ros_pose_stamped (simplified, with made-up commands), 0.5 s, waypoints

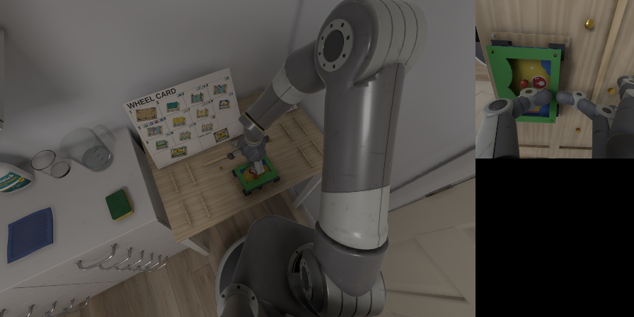R 404 269 48, 0 -1 -100, 68 73 -1, 7, tips 0 -17 158, 30 113 165, 0 13 160, -30 113 166. Base. Head 20 62. Camera 0 179 860, 44 16 -88, 35 -94 0
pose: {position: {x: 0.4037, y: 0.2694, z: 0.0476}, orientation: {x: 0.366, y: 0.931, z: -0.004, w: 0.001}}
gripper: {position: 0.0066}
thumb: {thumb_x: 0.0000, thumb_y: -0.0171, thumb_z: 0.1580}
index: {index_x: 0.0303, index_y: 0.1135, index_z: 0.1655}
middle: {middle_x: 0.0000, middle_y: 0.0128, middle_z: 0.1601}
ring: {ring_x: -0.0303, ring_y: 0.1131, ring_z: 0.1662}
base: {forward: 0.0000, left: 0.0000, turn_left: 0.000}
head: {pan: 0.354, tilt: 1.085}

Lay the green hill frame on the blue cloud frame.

pose: {position: {x: 0.4031, y: 0.2694, z: 0.0408}, orientation: {x: 0.366, y: 0.931, z: -0.004, w: 0.001}}
gripper: {position: 0.0000}
thumb: {thumb_x: 0.0000, thumb_y: -0.0149, thumb_z: 0.1569}
index: {index_x: 0.0303, index_y: 0.1135, index_z: 0.1654}
middle: {middle_x: 0.0000, middle_y: 0.0100, middle_z: 0.1583}
ring: {ring_x: -0.0303, ring_y: 0.1130, ring_z: 0.1663}
base: {forward: -0.0001, left: 0.0000, turn_left: 0.000}
